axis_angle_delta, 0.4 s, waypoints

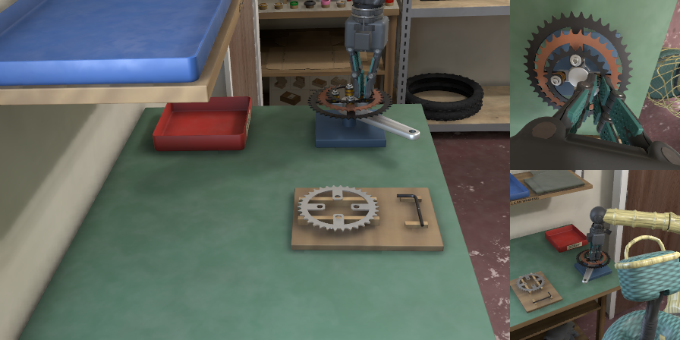R 650 -403 115, 2 4 -100, -88 48 0, 8. Camera 1052 818 667, -11 -86 -51, -99 16 -6

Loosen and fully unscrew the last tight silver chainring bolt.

position: -1.0 0.1 0.0; rotation: 0.00 0.00 1.00 49.6; gripper: 0.0
